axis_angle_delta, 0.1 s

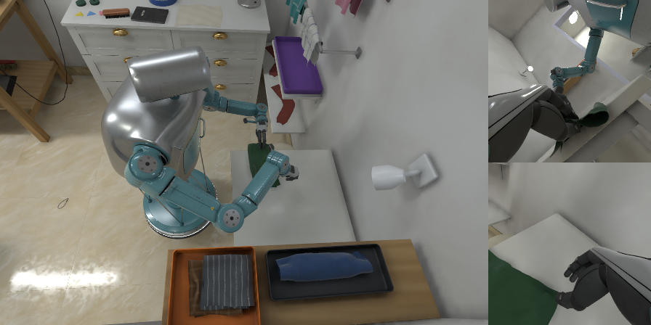R 553 31 74, -20 8 -98, 94 28 -17, 33, tips 15 23 125, 21 71 126, 4 71 125. L 424 202 18, 24 -81 -54, -15 52 -84, 2, tips 15 -35 125, 21 -52 126, 4 -52 126. Base. Camera 427 -540 1079, -5 51 -86, 97 23 8

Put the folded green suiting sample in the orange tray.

right position: 0.0 0.0 0.0; gripper: 3.3; thumb: 0.0 0.0 0.0; index: 0.0 0.0 0.0; middle: 0.0 0.0 0.0
left position: -0.1 0.1 -0.2; rotation: 0.96 0.27 0.00 1.1; gripper: 0.0; thumb: 0.0 -0.6 0.0; index: 0.0 0.5 -0.1; middle: 0.0 0.6 0.0
base: 0.0 0.0 0.0
